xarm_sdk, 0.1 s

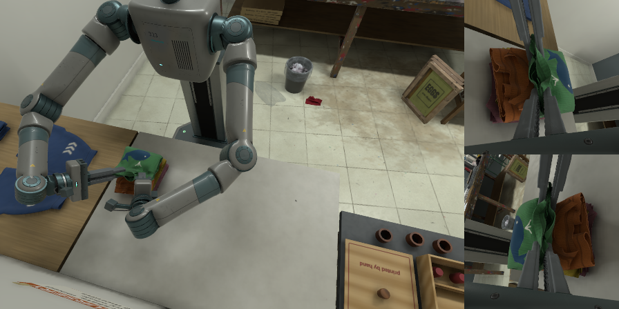R 565 -80 92, -65 50 -57, 64 -2 -76, 8. L 568 6 93, -66 -53 -54, -65 3 76, 8. Base. Camera 855 434 875, -50 -15 -85, -25 97 -2
right.set_servo_cartesian([564.8, -79.6, 91.5, -126.6, -17.8, 65.4])
right.set_gripper_position(53)
left.set_servo_cartesian([567.9, 5.9, 93.1, 125.2, -21.0, -65.6])
left.set_gripper_position(54)
base.move(0.0, 0.0, 0.0)

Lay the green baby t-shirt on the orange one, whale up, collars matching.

right.set_servo_cartesian([562.9, -79.6, 92.5, -126.5, -17.8, 65.4])
right.set_gripper_position(155)
left.set_servo_cartesian([566.0, 5.8, 94.0, 125.1, -21.0, -65.6])
left.set_gripper_position(177)
